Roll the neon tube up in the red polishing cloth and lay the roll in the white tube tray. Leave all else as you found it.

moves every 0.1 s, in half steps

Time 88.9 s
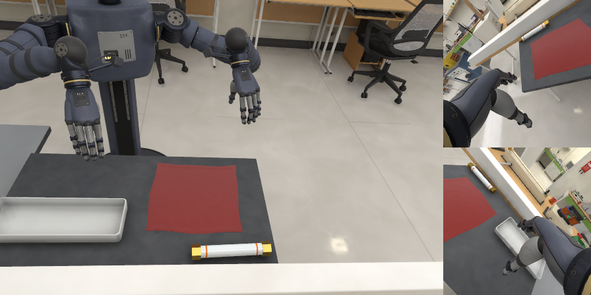C540 R428639411500600500539500408096t515488623i521606624m504606625r487607622l472604602e343620441 L523647470500600500461500592096t515512623i521394624m504394625r487393622l472396602e537644555

hold
B505500500
B517500500
B532500500
B545500500
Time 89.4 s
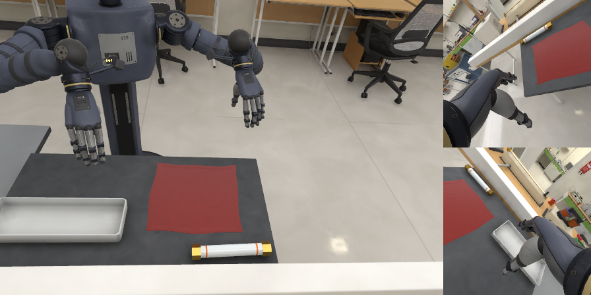C540 R431638403500600500539500408096t515488623i521606624m504606625r487607622l472604602e345620435 L527646462500600499461501592096t515512623i521394624m504394625r487393622l472396602e540644549

B553500500
B555500500
B552500500
B543500500
B530500500
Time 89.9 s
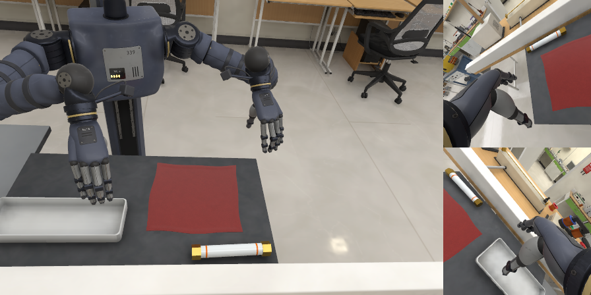C540 R442639377500600501539501408096t515488623i521606624m504606625r487607622l472604602e356620410 L537647436500600500461500592096t515512623i521394624m504394625r487393622l472396602e550644523

B515500500
hold
hold
hold
hold
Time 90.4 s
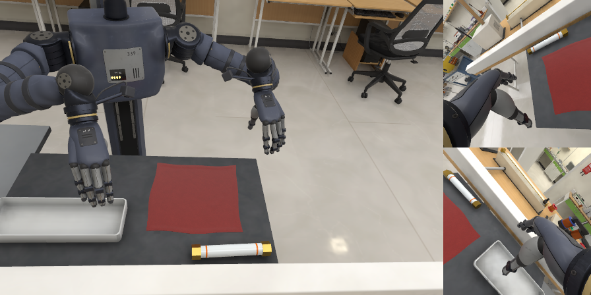C540 R442639376500600500539500408096t515488623i521606624m504606625r487607622l472604602e357620406 L538647435500600500461500592096t515512623i521394624m504394625r487393622l472396602e552644520

hold
L500500500
hold
hold
hold
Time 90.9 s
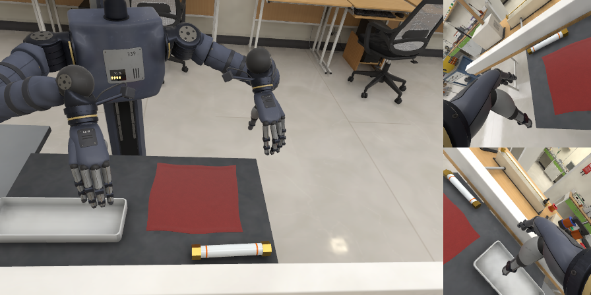C540 R442639376500600500539500408096t515488623i521606624m504606625r487607622l472604602e357620406 L538647435500600500461500592096t515512623i521394624m504394625r487393622l472396602e552644520

hold
hold
Ri501500500m501500500r500484501l500495502
Ri502500500r500456492l502471507
Ri502500500m502500500r502438465l506442491
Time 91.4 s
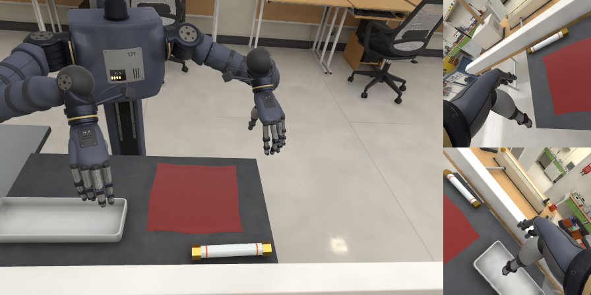C540 R442639376500600500539500408096t515488623i523605624m505606625r487574619l473585608e357620406 L538647435500600500461500592096t515512623i521394624m504394625r487393622l472396602e552644520

Rr503453448l507442463
Rr502479458l505468455
Rr501497481l501493468
Rl500500490
Rr500500498l501500498
Rr500500498l501500498
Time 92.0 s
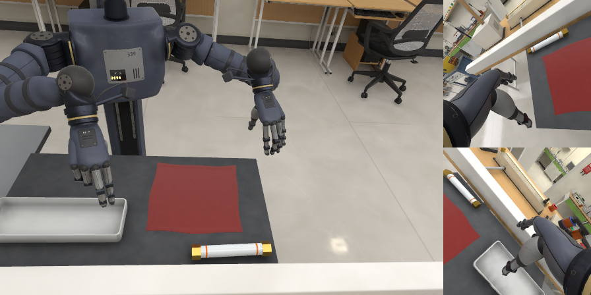C540 R442639375500600500539500408096t515488623i523606624m506606625r490539569l479538563e357620406 L538647435500600500461500592096t515512623i521394624m504394625r487393622l472396602e552644520

Rr500500498 Li501500500r500516501l500505502
Rr500500498 Li502500500m501500500r500543492l502529507
Li502500500m502500500r502562465l506558491
Rr500501499l500501499 Lr503547448l507558463
Rr500501499 Ll504532455
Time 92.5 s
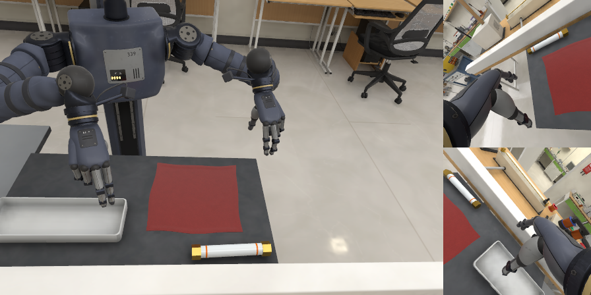C540 R442639375500600500539500408096t515488623i523606624m506606625r490540567l479539560e357620406 L538647435500600500461500592096t515512623i523394624m506394625r490460579l479461582e552644520

Ll501507468
Ll500500490
Rt500502501i500496501m500498500 L500500498t500498501i501504501m500502500r500500496l501499495
R500506512500502500500t500510501i500486501m500489500 L494506482500502500500t500489501i501514501m500511500
R500514526500504500500t500511501i501486501m500488500 L488512458500504500500t500489501i500514501m500512500
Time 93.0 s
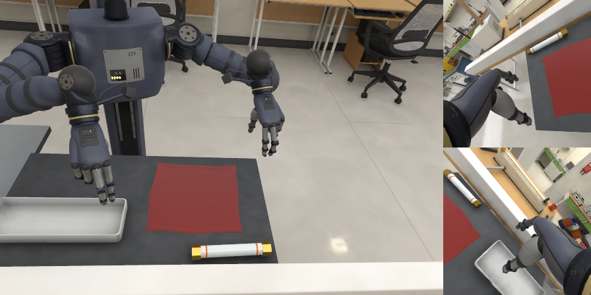C540 R442640377500600500538500407088t515494624i523595626m506599625r490540566l479539560e357620406 L537648432500600500462500593088t515505624i524405626m506401625r490460567l479461560e551644519

R500524538500506500500t500514501i501489500m500488500 L482518432500508500500t500487500i500511500m500512500
R500530548500508500500t500512500i500491500m500488500 L478524416500510500500t500488500i500504500m500512500
R500532554500508500500t500511500i500496500m500489500 L476528408500510500500t500494500i500504500m500505500
R500530556500508500500t500505500i500496500m500495500 L478528406498510498500t500495500i500504500m500505500
R502530558502508500500i500499500 L478526406498510498500i500504500m500503500
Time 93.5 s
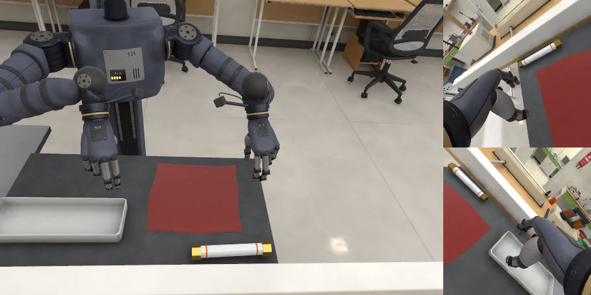C540 R442648391500600500531499405061t515509625i524585626m506585625r490540566l479539560e357623406 L532655409500600501471499596064t515493624i524414626m506413625r490460567l479461560e545647500

R502532558502508500500t500509500i500495500m500496500r500500498l500500499 L476526408498510500500t500494500i500501500r500499499
R502532556500506502500t500501500i500499500m500499500r500500499l500499500e508488498 L476528408498510500500t500499500i500501500
R502530556500506502500t500508499i500496499m500495499r500500498l500500499e504466496 L476528406498510500500
R502528556500508500500t500497500i500501500m500501500r500500501l500500501e510460496 L476526406498510500500
R502530556502508500500t500497500e516464498 L476526408498510498500
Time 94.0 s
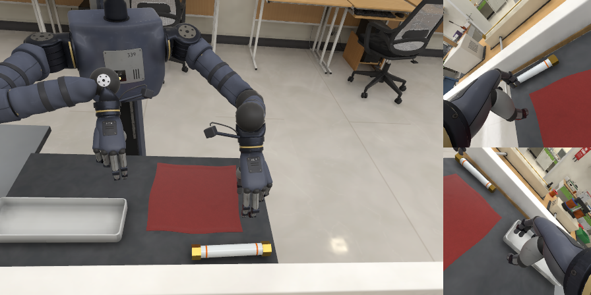C540 R443656406500600499524499403053t515514624i524582625m506582625r490540565l479539559e360620406 L525662384499600501480499598060t515491624i524415626m506415625r490459566l479461560e534647481

R500530554502508500500e524462500 L478524408498510498500
R500532556500508500500e530462500 L478528408498510500500
R502526548500506500500e530466500 L480524418498508500500
R502520538502506500500e524470500 L484518436498506498500
R500512524e518482502 L490510462
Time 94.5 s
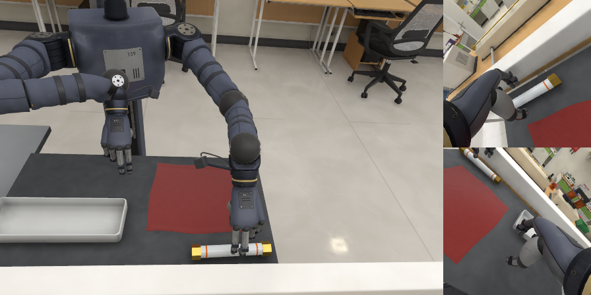C540 R443663419500600500518500402058t515511624i524583626m506583625r490540566l479539560e367610406 L520668363500600501488499599060t515491624i524415626m506415625r490459566l479461560e519639465

Re504492500
L502500498
L504502502498500500500
L502500500
L500500500t500497500i500502500m501503500
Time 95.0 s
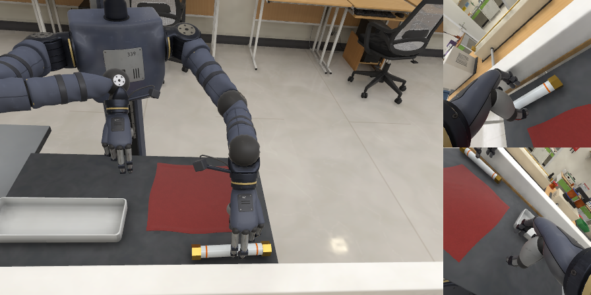C540 R443663419500600500518500402058t515511624i524583626m506583625r490540566l479539560e367609406 L520668362500600500488500599060t515491624i524415626m506415625r490459566l479461560e517639464

R498500500 L498508500t500489500i500510500m501511500
L500522500t500488500i500511500m500512500
L500536498t500489500i500512500m500512500
L500546498t500490500i500513500m500512500
L500542500t500491500i500508500m500505500
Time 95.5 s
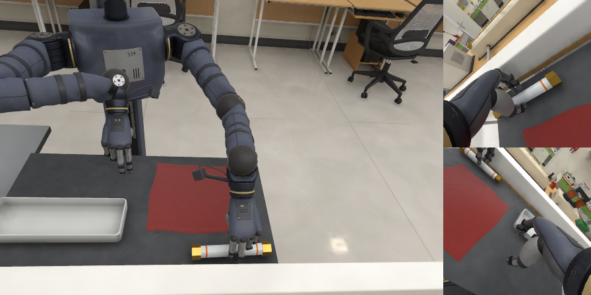C540 R443663419500600500518500402058t515511624i524583626m506583625r490540566l479539560e367609406 L520677362500600500488500599027t515475624i524433626m507433626r490459566l479461560e516642464

L500532500t500492500i500507500m500506500
L500520500t500499499i500503499m500503499
L500512502500502500500t501493498i499506498m500506498r500500498l500500498
Lt501487496i499508497m499508497r500500497
Li499507498l501500497
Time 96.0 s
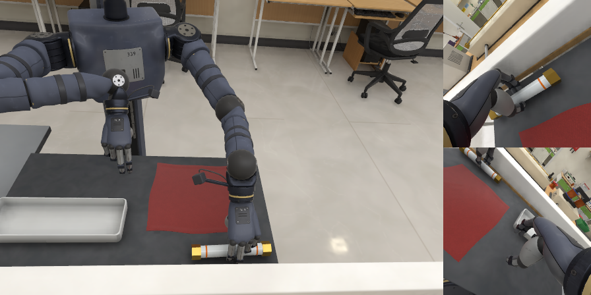C540 R443663419500600500518500402058t515511624i524583626m506583625r490540566l479539560e367609406 L520679362500600499489501599024t515474624i524435625m506435625r490460564l479460558e516644465

Lm499506498r500500497
Lm500506498r500500497l501500498
Ll500500498
Lr500500497l500500498
hold
L500488502r499500497l500500498
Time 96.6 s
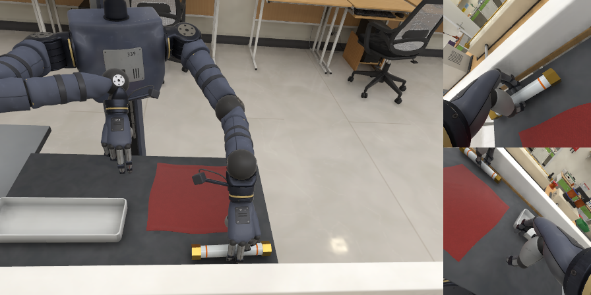C540 R443663419500600500518500402058t515511624i524583626m506583625r490540566l479539560e367609406 L520679362500600500489501599024t515474624i524435625m506435625r491460559l479460554e516644465

L498464504
L490444520
L476438544t502487497r500499499l500499499
L464460568500502502500
L456484584500504502500e546536552
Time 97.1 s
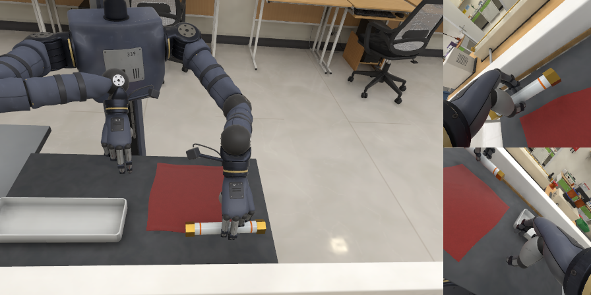C540 R443663419500600500518500402058t515511624i524583626m506583625r490540566l479539560e367609406 L514668373500600499490501599024t516474624i524435625m506435625r490459557l478459552e522645470

L454500590502504500500r500499499l500499499
L452502590502504500500
L450504590502504502500
L450504592502504502500t501487497r500498499
L454512588502504500500
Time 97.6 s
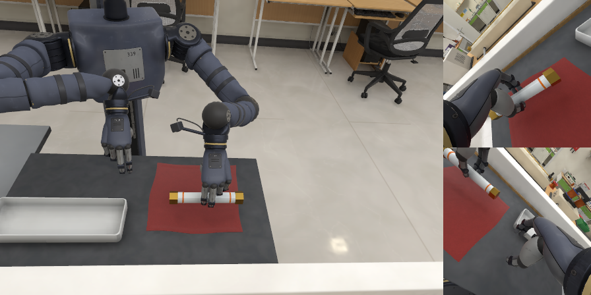C540 R443663419500600500518500402058t515511624i524583626m506583625r490540566l479539560e367609406 L501669397500600499493501600024t516474624i524435625m506435625r490457556l478458551e531655485

L458520580502504500500
L468532558
L482540532
L492540512
L498532504
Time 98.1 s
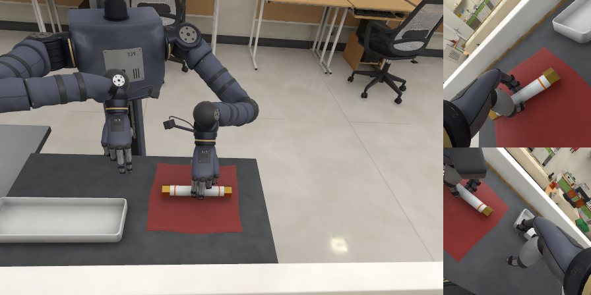C540 R443663419500600500518500402058t515511624i524583626m506583625r490540566l479539560e367609406 L495678407500600500494500600024t516474624i524435625m506435625r490457556l478458551e533662494

L500520502
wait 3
L500504500t500492498i499504499m500504499
Lt500499500i500501500m500501500
Lt500501500i500499500m500499500
Lt500502500i500497500m500497500
